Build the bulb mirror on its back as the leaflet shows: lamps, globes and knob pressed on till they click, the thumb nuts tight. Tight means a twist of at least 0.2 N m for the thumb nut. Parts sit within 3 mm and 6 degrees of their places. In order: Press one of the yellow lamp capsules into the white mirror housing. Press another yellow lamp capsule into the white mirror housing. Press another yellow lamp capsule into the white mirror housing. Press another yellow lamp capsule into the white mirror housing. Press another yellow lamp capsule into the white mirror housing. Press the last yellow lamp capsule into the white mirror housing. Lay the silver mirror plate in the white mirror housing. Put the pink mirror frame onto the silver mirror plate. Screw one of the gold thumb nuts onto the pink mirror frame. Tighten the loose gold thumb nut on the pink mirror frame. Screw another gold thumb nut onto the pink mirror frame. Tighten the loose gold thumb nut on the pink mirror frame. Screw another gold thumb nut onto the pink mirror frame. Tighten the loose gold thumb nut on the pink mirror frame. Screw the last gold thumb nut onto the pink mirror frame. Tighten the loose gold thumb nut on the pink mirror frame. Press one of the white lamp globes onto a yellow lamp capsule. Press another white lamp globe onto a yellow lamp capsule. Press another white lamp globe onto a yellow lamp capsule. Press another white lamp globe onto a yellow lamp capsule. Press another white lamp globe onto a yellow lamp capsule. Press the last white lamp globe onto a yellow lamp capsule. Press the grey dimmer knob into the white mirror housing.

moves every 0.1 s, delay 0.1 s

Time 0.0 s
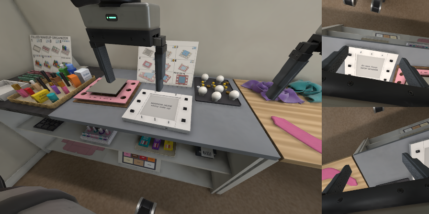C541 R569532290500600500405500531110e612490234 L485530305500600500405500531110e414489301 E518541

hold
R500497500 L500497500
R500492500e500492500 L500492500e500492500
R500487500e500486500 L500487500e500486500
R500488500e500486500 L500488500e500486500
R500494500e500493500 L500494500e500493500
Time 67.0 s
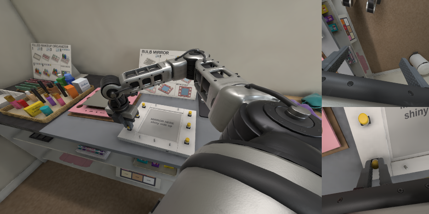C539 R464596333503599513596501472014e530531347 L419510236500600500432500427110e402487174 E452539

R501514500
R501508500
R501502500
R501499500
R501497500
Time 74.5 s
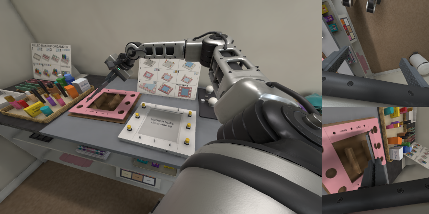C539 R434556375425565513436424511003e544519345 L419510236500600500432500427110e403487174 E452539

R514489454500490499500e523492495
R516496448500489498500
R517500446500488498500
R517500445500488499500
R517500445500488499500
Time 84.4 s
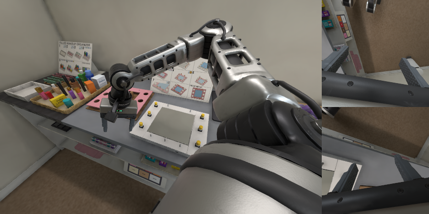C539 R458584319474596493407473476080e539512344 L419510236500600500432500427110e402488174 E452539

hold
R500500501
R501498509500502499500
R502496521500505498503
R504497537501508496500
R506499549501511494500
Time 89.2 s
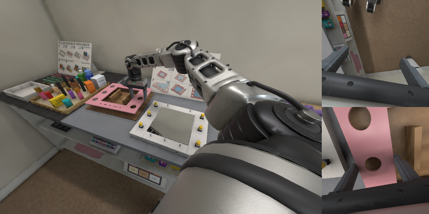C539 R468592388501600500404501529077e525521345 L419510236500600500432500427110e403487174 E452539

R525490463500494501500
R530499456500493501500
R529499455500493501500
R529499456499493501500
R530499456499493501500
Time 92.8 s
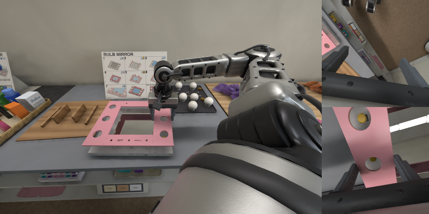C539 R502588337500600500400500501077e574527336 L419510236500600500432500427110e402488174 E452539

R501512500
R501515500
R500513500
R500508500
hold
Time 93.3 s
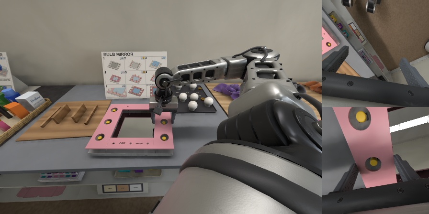C539 R503595337500600500400500502077e574528336 L419510236500600500432500427110e402488174 E452539

hold
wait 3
R498499500
hold
hold
L500500500
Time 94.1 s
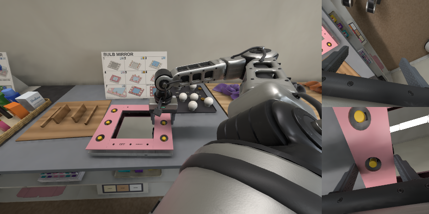C539 R502595337500600500400500501077e573528336 L419510236500600500432500427110e402488174 E452539

hold
R500499499
R500500498
R500502498
R499504499
R499505499
R500505500
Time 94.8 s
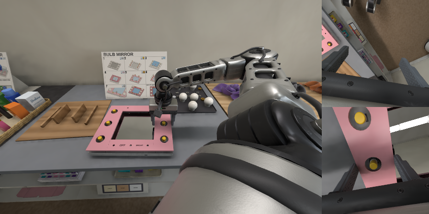C539 R502596337500600500400500502077e573528336 L419510236500600500432500427110e402488174 E452539

R500505500
R500505500
R499505499
R499504500
hold
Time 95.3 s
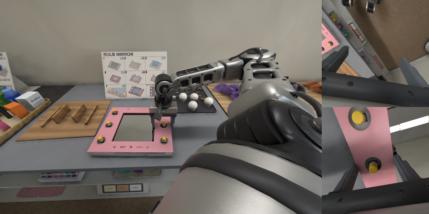C539 R502600337500600500400500502077e572528337 L419510236500600500432500427110e402488174 E452539

hold
R500500499500500500513
hold
hold
hold
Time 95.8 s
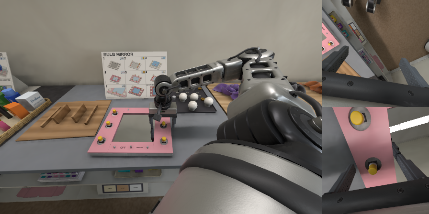C539 R502600336500600500400500502090e572528337 L419510236500600500432500427110e402488174 E452539

hold
hold
R500490501
R501479503500501500496
R507471513500502500500
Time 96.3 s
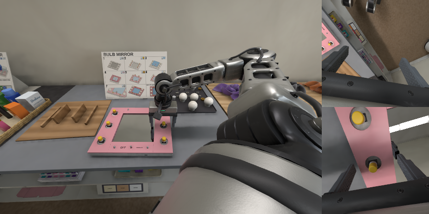C539 R502596337500600500400500502086e574528336 L419510236500600500432500427110e402488174 E452539

R513470525500503500492
R519480538499505500500
R523492546499507499492
R526499550500507499500
R526501550501507500493
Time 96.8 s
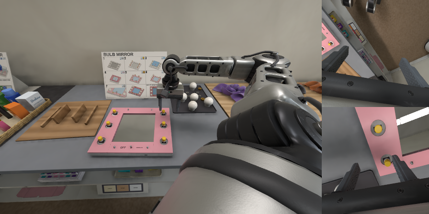C539 R513587357500600499401500512070e580531332 L419510236500600500432500427110e402488174 E452539

R526501550501507500500
R526500550501507499492
R526500551500507499500
R525501551500506500492
R525501551501506500500
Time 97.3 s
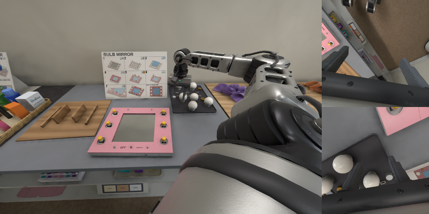C539 R528587386499600499403500525047e578530333 L419510236500600500432500427110e402488174 E452539

R525500551501507499493
R525500550501507499500e474489514
R523501547501506499497e469489515
R518500538502505499500
R512500526501503499500
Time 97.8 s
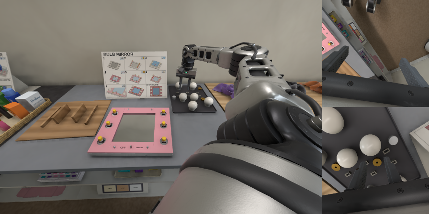C539 R540587407500600499406500535037e565526340 L419510236500600500432500427110e402488174 E452539

R506500514501502500500
hold
hold
hold
hold
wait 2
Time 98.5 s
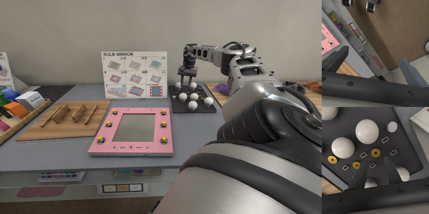C539 R541587411500600500407500537037e561526342 L419510236500600500432500427110e402488174 E452539

R501501500
hold
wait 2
R500508500
R499517500
R498527501
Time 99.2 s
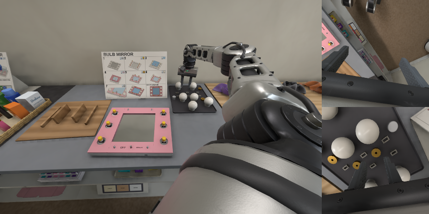C539 R542590411500600500407500537037e561527342 L419510236500600500432500427110e402488174 E452539

R498532501
R499529500
R500520500
R500509500
R500503500
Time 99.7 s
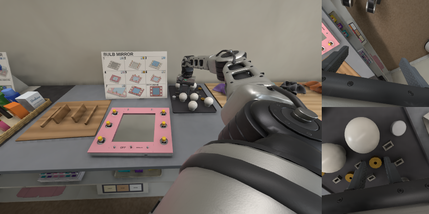C539 R541603411500600500407500537037e559531343 L419510236500600500432500427110e402487174 E452539

R500501500500499500500
R500502500500499500463
hold
hold
R499501500
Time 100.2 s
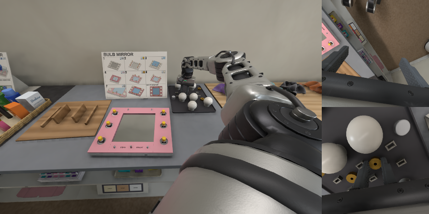C539 R541603411500600500407500536024e559531343 L419510236500600500432500427110e402488174 E452539

hold
hold
R499492500
R498482499
R492470496500497500500
R484466491500494500500
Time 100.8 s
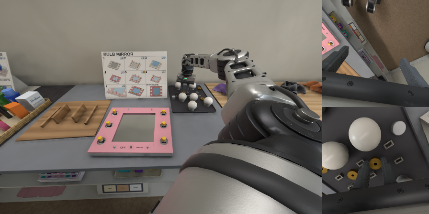C539 R538594410500600500406500533024e561529342 L419510236500600500432500427110e402488174 E452539

R470475484500489500500
R461489478500485500500
R455497476499482499500e496493500
R453499476499482500500e491492502
R453500476499482500500
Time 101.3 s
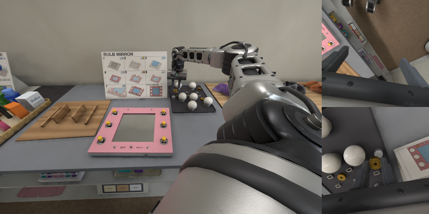C539 R519589400501600500400501508024e561525342 L419510236500600500432500427110e402487174 E452539

R454501475500482500500
R454501475500482501500
R454500475500482501500
R454500476499482500500
R454500476499482500500
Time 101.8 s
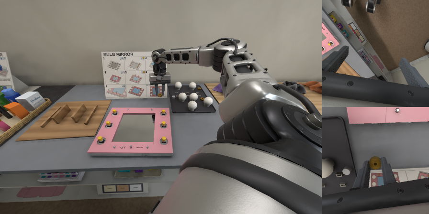C539 R494589387501600500403501475024e551523345 L419510236500600500432500427110e402488174 E452539

R454500476500482500500e470493504
R454500475500482501500
R454500476500482501500
R454500476500482500500
R455500476500483500500
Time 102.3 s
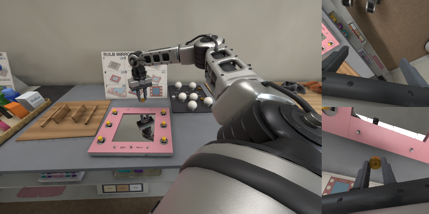C539 R469589374501600500417500444024e534521346 L419510236500600500432500427110e402487174 E452539

R458500478500484500500
R468500483500487500500
R479499489500491501500
R490500494
hold
